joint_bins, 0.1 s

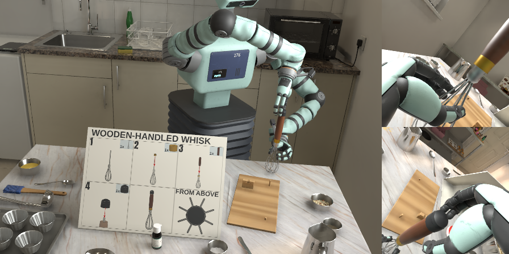R joints 131 23 -104 91 -115 112 -77, 460 9 1062, 0 -1 -100, 58 -81 0, 46, tips 13 10 104, 18 69 105, 4 68 105. L joints 39 42 -75 107 103 52 3, 460 14 882, 35 -94 -5, -94 -35 -5, 21, tips 15 -20 105, 18 -53 105, 3 -55 104. Torso joints 250. Base. Camera 1472 -874 1582, -81 42 -42, 44 90 5

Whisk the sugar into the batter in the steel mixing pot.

127 140 130 146 118 106 114 146 128 128 128 128 128 128 128 128 128 128 128 128 128 128 128 128 21 128 128 128 128 128 128 128 128 128 128 128 128 128
